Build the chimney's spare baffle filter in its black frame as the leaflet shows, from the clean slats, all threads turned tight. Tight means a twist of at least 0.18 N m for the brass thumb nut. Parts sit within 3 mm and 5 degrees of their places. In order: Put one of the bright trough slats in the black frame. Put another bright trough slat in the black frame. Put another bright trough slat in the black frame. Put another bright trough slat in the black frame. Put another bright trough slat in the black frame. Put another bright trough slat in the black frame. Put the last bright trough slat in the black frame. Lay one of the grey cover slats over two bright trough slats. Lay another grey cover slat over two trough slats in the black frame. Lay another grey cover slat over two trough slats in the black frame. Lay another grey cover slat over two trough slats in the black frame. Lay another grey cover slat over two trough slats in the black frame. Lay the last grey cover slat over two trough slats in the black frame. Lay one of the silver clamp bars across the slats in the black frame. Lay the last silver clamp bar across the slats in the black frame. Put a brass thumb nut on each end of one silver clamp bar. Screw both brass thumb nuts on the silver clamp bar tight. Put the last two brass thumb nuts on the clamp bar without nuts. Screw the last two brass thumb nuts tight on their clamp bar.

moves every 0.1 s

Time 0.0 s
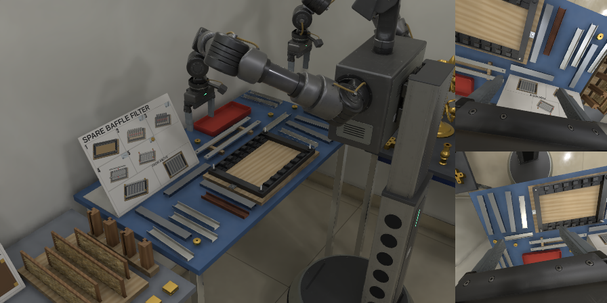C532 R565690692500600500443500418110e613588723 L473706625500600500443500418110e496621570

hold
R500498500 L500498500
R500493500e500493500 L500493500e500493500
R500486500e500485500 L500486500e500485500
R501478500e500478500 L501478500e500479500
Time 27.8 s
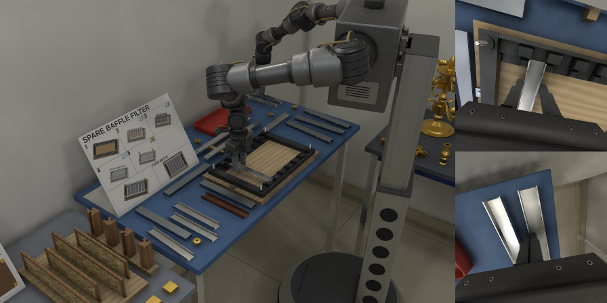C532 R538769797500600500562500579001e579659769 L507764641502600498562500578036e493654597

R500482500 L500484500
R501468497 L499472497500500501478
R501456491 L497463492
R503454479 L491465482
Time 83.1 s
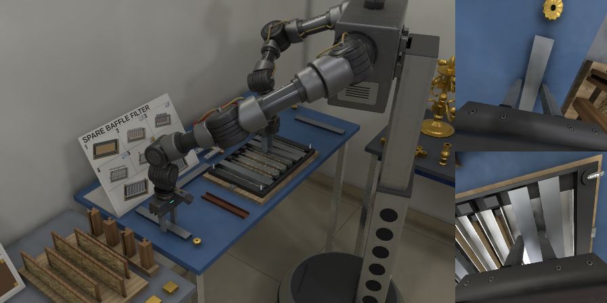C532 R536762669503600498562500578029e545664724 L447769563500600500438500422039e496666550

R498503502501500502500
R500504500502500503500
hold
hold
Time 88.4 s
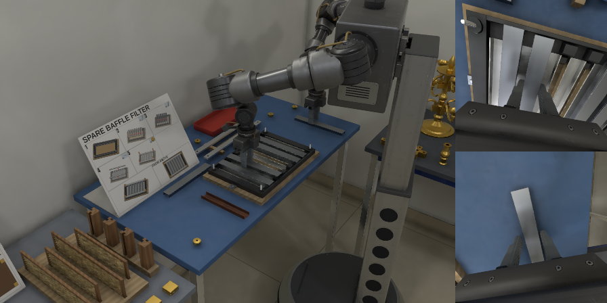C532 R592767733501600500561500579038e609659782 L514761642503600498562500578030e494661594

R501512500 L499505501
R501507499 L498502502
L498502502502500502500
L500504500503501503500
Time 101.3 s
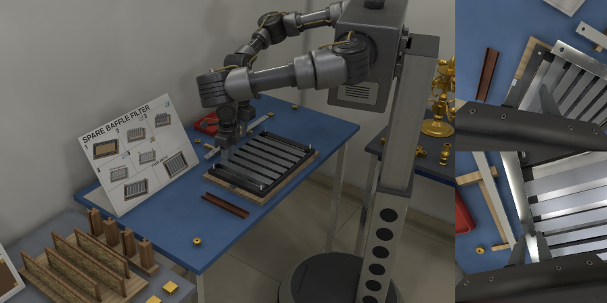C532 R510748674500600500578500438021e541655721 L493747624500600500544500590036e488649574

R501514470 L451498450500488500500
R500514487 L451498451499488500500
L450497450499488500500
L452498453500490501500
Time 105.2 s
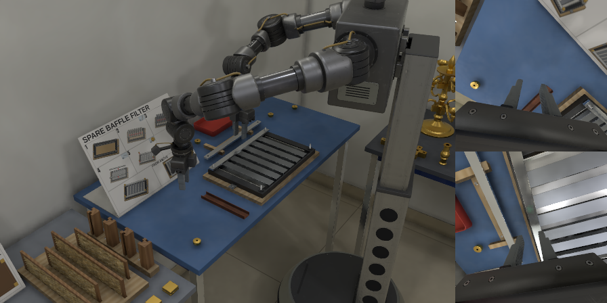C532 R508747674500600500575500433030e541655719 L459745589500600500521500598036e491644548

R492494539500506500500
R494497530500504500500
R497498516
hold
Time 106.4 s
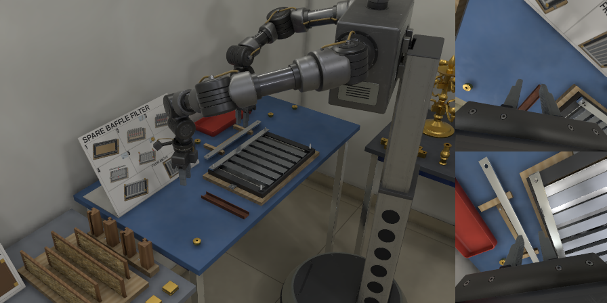C532 R514746693500600501565500424030e554653731 L460746599500600500528500596036e489644556

R503499503500501500500 L502498503 B472502430
L501498501 B470502424
L501499501 B470502421
B471502425
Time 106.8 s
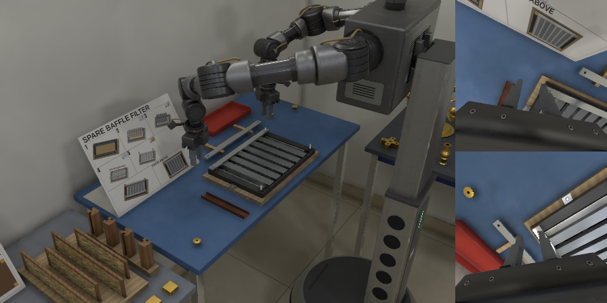C532 R541745709500600500548500412030e587653737 L469745628500600500547500588036e488644580

B472502431
B477502442
L499500499 B482501455
L499500499 B488501471
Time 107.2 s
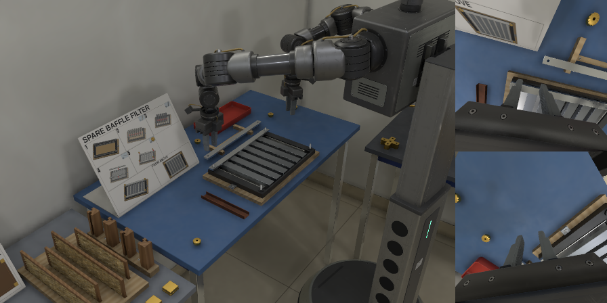C532 R565745717500600500532500405030e616653737 L481745650500600500562500579036e491644599

R497501499 L497501498
B500501506
B503501522
L499501499 B504501535
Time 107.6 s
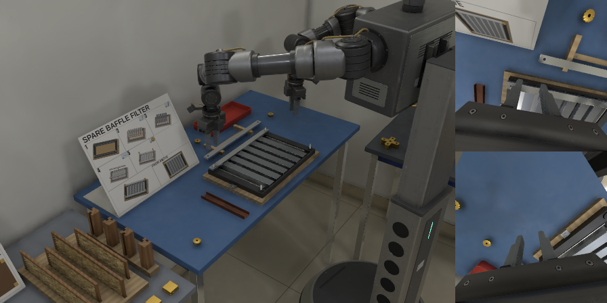C532 R565746716500600500532500405030e616653736 L481745649500600500562500579036e492644598

R499499499500499500500 L500500497500499500500 B505501547
R499499498 L500500497 B507501558
L500500497 B508501569
B509501575
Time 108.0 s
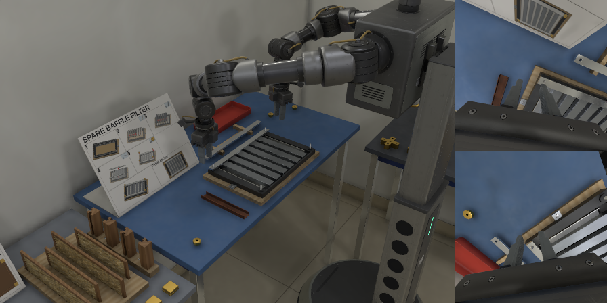C532 R547745704500600500547500412030e595653732 L476745623500600500547500588036e494644575

B509501577
R500500499 L500500499 B509501577
B509501576
B508501572
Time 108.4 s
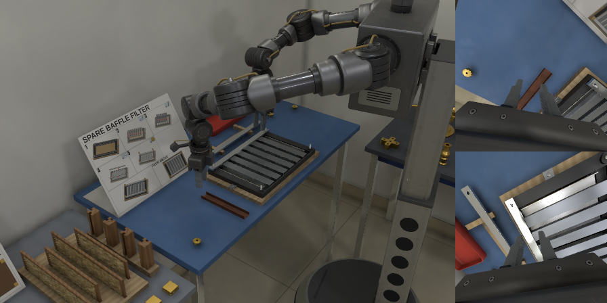C532 R526746682500600500566500425030e566653720 L474746588500600500527500596036e503644545

B507501564
B506501555
L500499502 B505501542
B503501528
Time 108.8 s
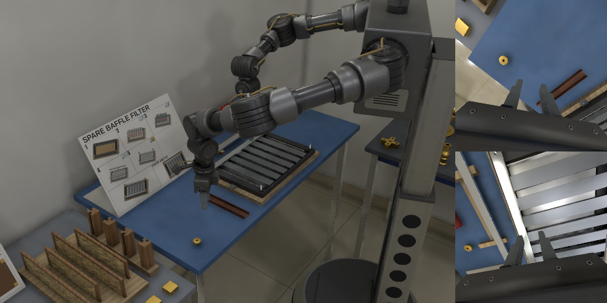C532 R515746664500600501577500436030e548653708 L478746562500600500511500599036e514644525

R501500503 L500499503 B502501515
L500499503
hold
hold
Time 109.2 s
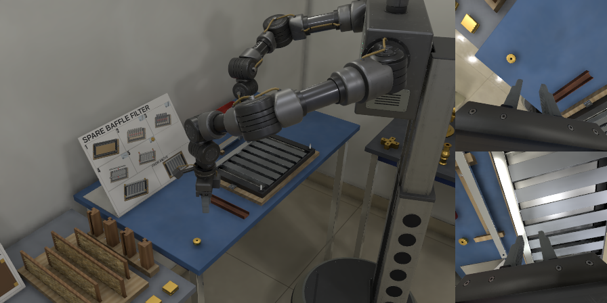C532 R513746662500600500579500438030e545653706 L479745560500600500508500600036e515644523

hold
hold
R501500511 B500500500
R502501524
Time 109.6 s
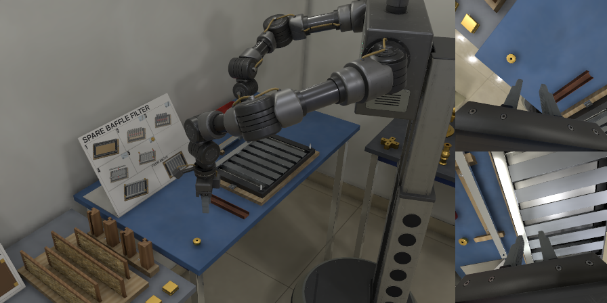C532 R513746662500600500579500438030e545653707 L479746559500600500508500600036e515644523

R503501542
R504502554
R504502565
R505502568
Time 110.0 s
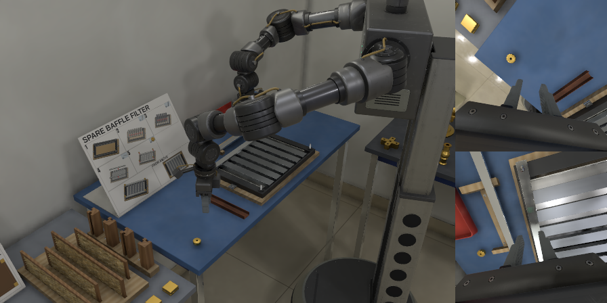C532 R514746682500600500579500438030e551652723 L479745560500600500508500600036e515644523

R505503569e523492546
R505506567
R504513556
R503520542500501500500
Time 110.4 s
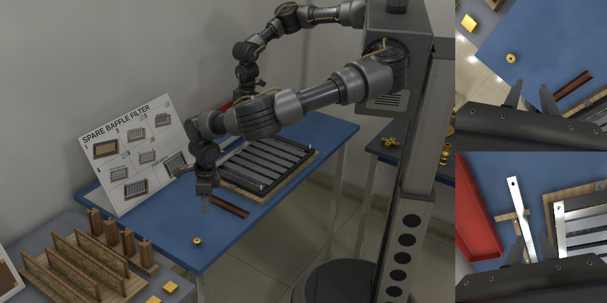C532 R516749708500600500579500438030e560651739 L479745560500600500508500600036e515644523

R502525523
R501522509
R500514501
hold
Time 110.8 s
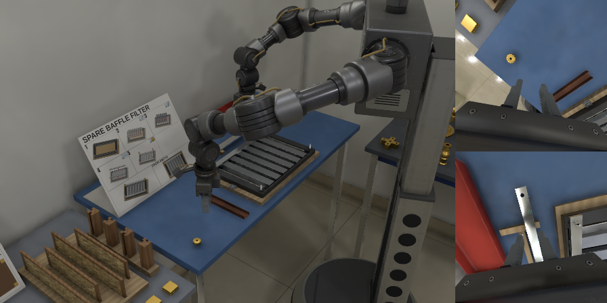C532 R517757714500600500578500438030e562655740 L479745560500600500508500600036e515644523

hold
R501500500
hold
hold
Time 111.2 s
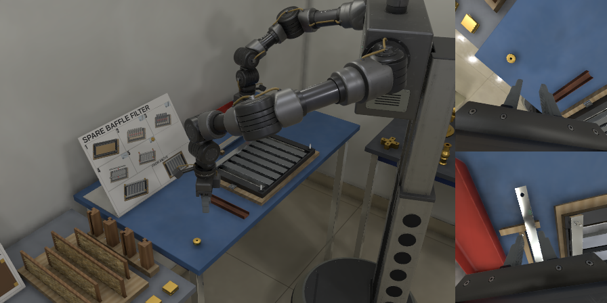C532 R517758714500600500578500438030e562656740 L479745560500600500508500600036e515644523

R494501492
R488502484
R481503474
R477504469
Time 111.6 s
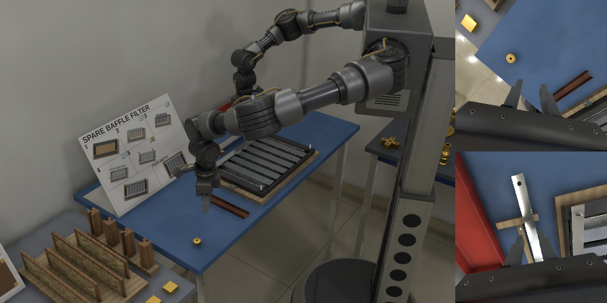C532 R513758709500600500578500438030e558657734 L479745560500600500508500600036e515644523

R476505466
R478505469
R484507479
R491510488
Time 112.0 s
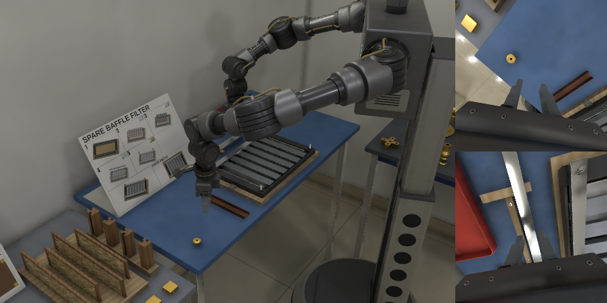C532 R504761697500600500578500438030e551660719 L479746559500600500508500600036e515644523

R497512497
R499511499
R500508501
R500505500
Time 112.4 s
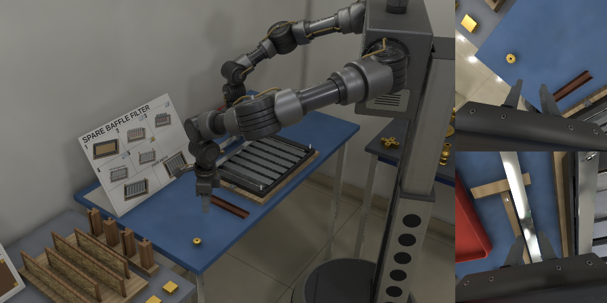C532 R503765696500600500578500438030e551663715 L479745560500600500508500600036e515644523

R500503500
hold
hold
R500500501500500500470
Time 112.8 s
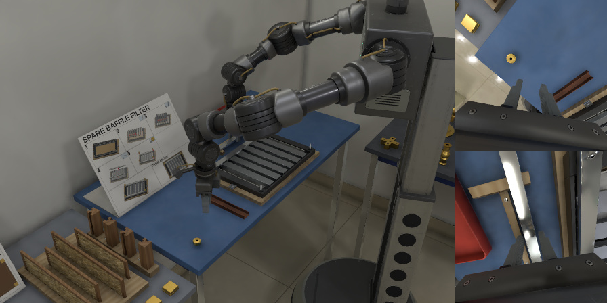C532 R503766696500600500578500438030e551663715 L479745559500600500508500600036e515644523

hold
hold
hold
hold
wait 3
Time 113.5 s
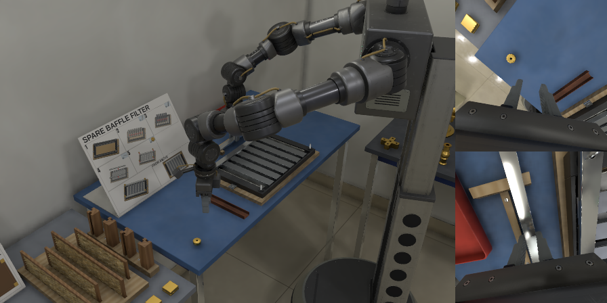C532 R503766696500600500578500438021e551663715 L479745560500600500508500600036e515644523

R501489500e497489505 L495501491500493500500
R501477499e498481512 L490503481500484500500
R502463496 L485508470500471500500
R508458490 L483515467500464500500
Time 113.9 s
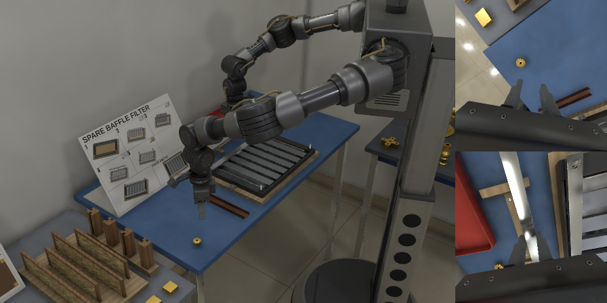C532 R504756695500600500578500438021e550657719 L474748552501600500481500598036e516646521

R517463479 L485526470500469500500
R526475468 L489534479500480501500
R535489457 L495532490
R539496450e497504491 L498525497500497501500
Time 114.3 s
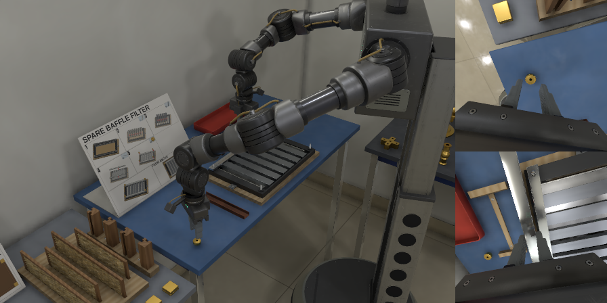C532 R515747682500600500578501438021e551653723 L470760544500600500458500591036e517654524

R543499445e492501481 L500514500
R544499445e489498474
R544499446e487494468
R544500445e488500463
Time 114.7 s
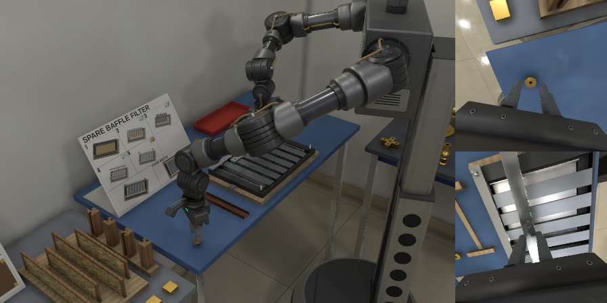C532 R532747660499600501578501437021e547653714 L471762544500600500457500590036e517657525

R543500446e488498457
R543501447e490501453
R538503453e493504455
R533506461
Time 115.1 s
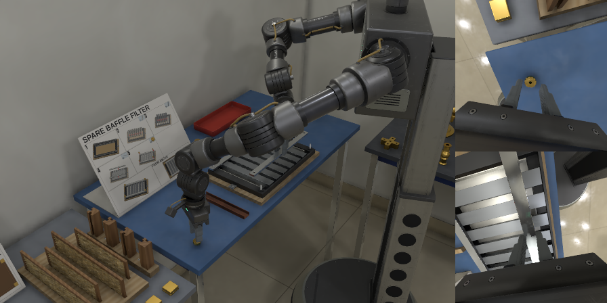C532 R546748642500600500578500438021e543653696 L471762544500600500457500590036e517657525

R521511474
R511514487
R504511496
R501504500
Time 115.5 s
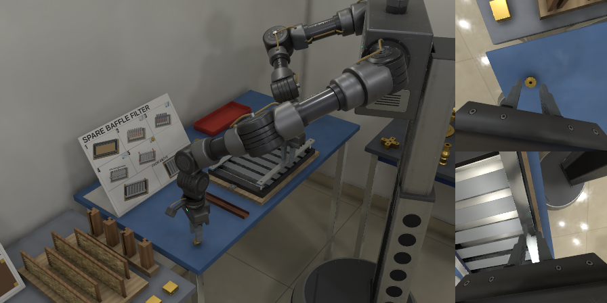C532 R552753635500600500578500438021e544658689 L471762544500600500457500590036e517657525

hold
hold
hold
hold
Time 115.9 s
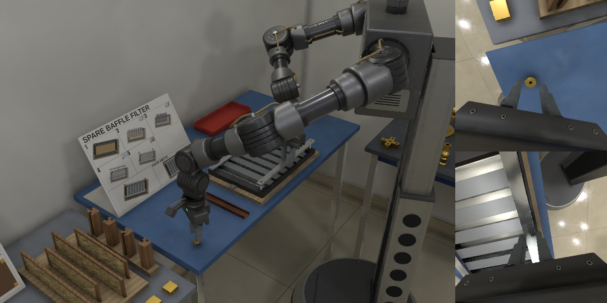C532 R552753635500600500578500438021e544659689 L471762544500600500457500590036e517657525

R500501501 L501505500
R500503501 L502511500
R500504500 L502516500
R500505499 L501517500
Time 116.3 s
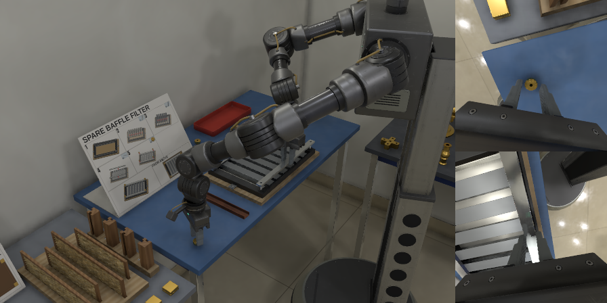C532 R552754635500600500578500438021e544659689 L471767544500600500457500590036e518659527

R500506499 L500513499
R500508500 L500507500
R500508501
R501508501
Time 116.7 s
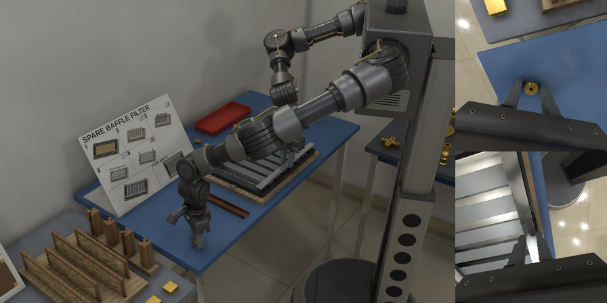C532 R552757635500600500578500438021e545662689 L471769544500600500457500590036e518662529

hold
R500502500
hold
L500500500500501500465
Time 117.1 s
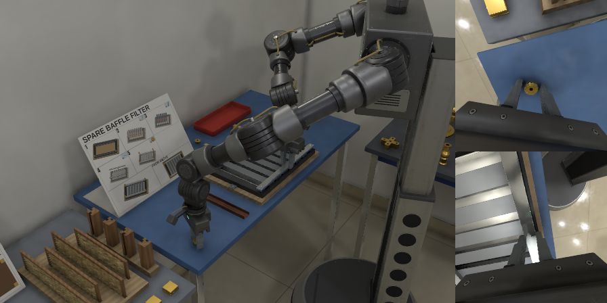C532 R552758635500600500578500438021e545663689 L471769544500600500457500590036e518662529

hold
hold
hold
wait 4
R500501500
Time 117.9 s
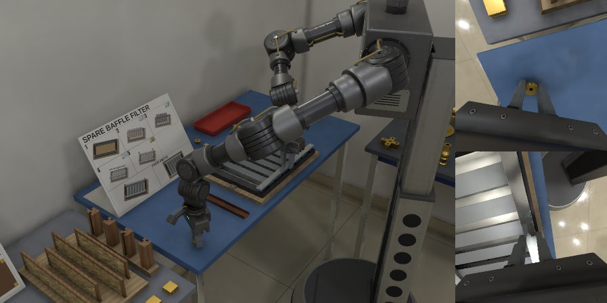C532 R552758635500600500578500438021e545663689 L471769544500600500458500591023e518662529

R500503500
R501503500
R501502500500500500510
R501501500500500500509
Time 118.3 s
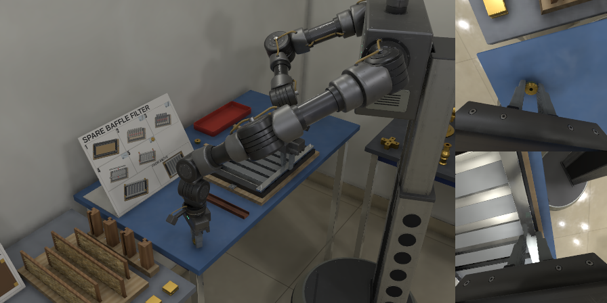C532 R552760635500600500578500438021e546663689 L471769544500600500458500591023e518662529

hold
hold
R500498500 L500498500
R500488500500499500500 L500489500
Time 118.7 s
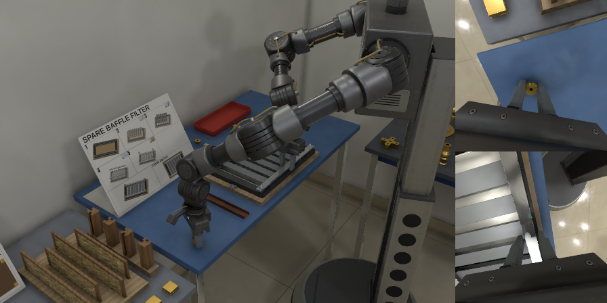C532 R552760635500600500578500438030e546663689 L471769544500600500458500591023e518662529

R500477501500498500505 L501476501500499500500
R499471507500494500500 L504462504500497500500
R500472516500490500500e493473516 L508454508500493500500
R499481533500484500500 L516456519500482499500
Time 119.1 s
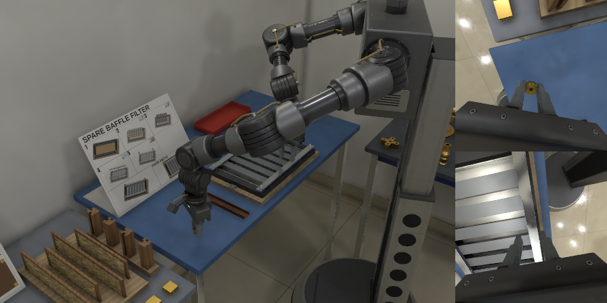C532 R551750637500600500583500444035e543656692 L472757545499600500454500589023e518654521

R498491549500479500500 L525465530500470499500
R497499562500472499500 L533481539500460499500e502497494
R495500570500467500500 L535491544500455499500
R495500573500462500500 L536497543500452499500
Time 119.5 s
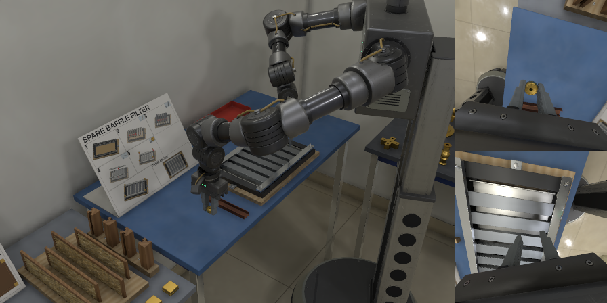C532 R550747659500600500597500477035e546649713 L484747559500600500418500557023e519651518

R496500572500459500500 L535498541500451499500e497509511
R497499571500456500500 L535498541500451500500e493502516
R497500572500456500500 L535498542500452500500e490499522
R496500572500455500500 L535498543500455500500e489498526
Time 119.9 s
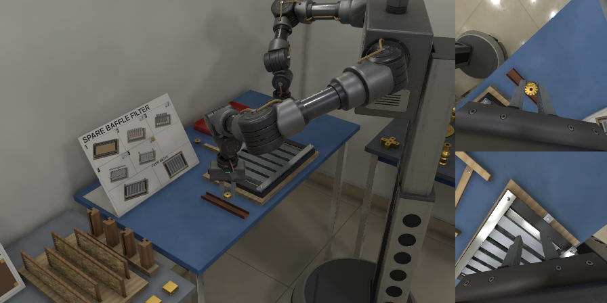C532 R549747688500600500594500533035e557643738 L497746575499600500400499494023e517653524

R496500573500455500500e540490551 L534498541501461499500e489497529
R495500572500456500500e544495548 L528498532500472499500e491497524
R496500572500458500500e545498543 L520499522500483499500e493496520
R496500572500460500500e542497536 L510499511500491500500e496496512
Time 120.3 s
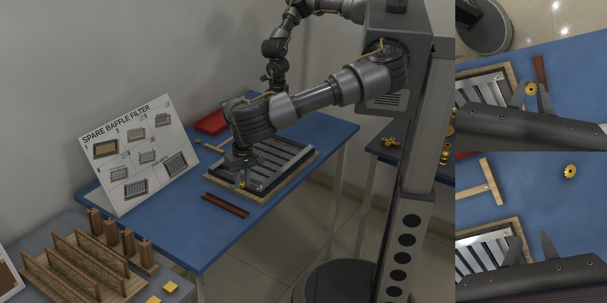C532 R547748717501600499559500581035e574640757 L509745588500600500411500455023e513652533

R496500570500464501500e539499529 L504500504e498497504
R496503569501468501500
R497508563501473501500e525503515
R497520549501481500500e514515506
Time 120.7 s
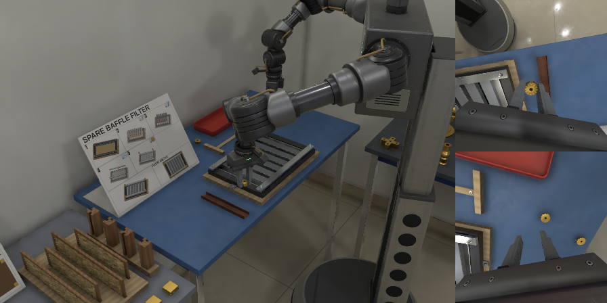C532 R546749744500600500518500598035e587639766 L510745589500600500412500452023e513651535

R498531532500489500500e504522499
R499534516
R499527505
R499514499
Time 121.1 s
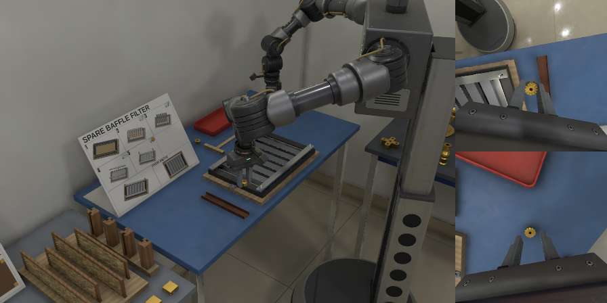C532 R546761753501600499509501600035e588647765 L510746589500600500412500452023e513651535

R500505498
hold
R501500500
hold
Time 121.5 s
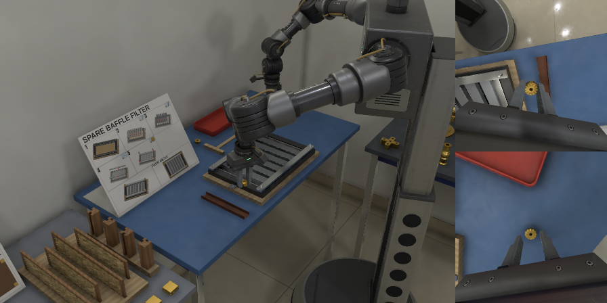C532 R546762753500600500509500600035e587648765 L510745589500600500412500452023e513651535

hold
R501505499
R502511498
R502516498500499500500
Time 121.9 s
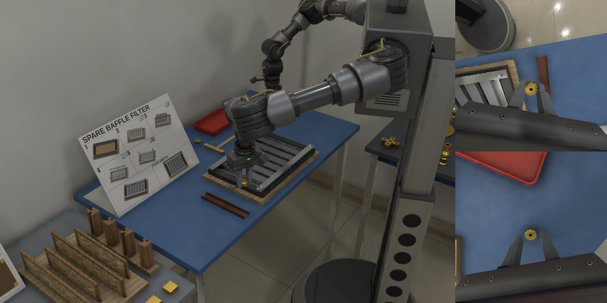C532 R546763753500600500509500600035e587650764 L510746589500600500412500452023e513651535

R500516499
R500512500
R500507500
hold
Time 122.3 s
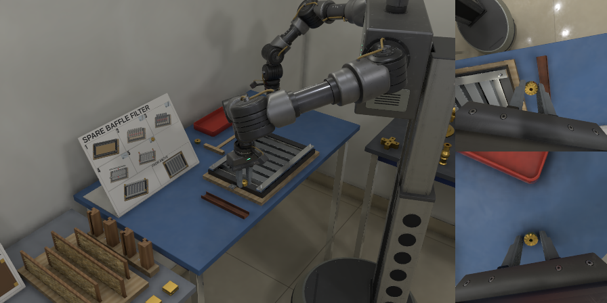C532 R546769752500600500508500600035e586653762 L510746589500600500412500452023e513651535

hold
hold
R500500500500500500465
hold
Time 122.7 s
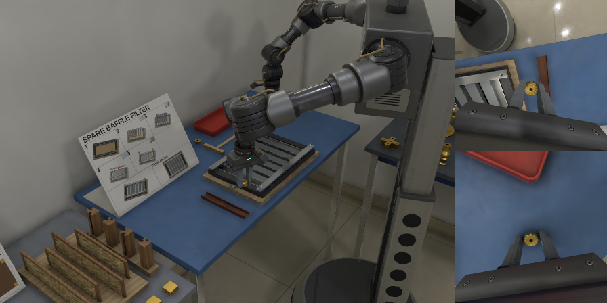C532 R546769752500600500508500600035e586653762 L510746589500600500412500452023e513651535

hold
hold
hold
hold
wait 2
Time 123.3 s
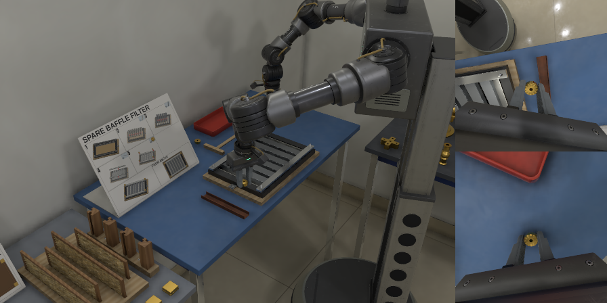C532 R546769752500600500508500600024e586653762 L510746589500600500412500452023e513651535

R500488500 L510501507
R500475499 L521503516500499500500
R501460495500497500500 L533506525500497500500e496507526
R505453489500492500500 L537510529500496500500e495506533
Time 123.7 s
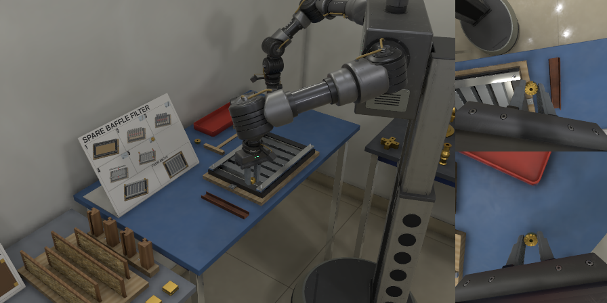C532 R546758751500600500505500600024e588648765 L519747596500600500414500450023e512653540

R511457475500481500500 L530514523e497508529
R517470461500470499500 L517516513
R520484449500459499500 L507512504
R520493444500453499500e482495490
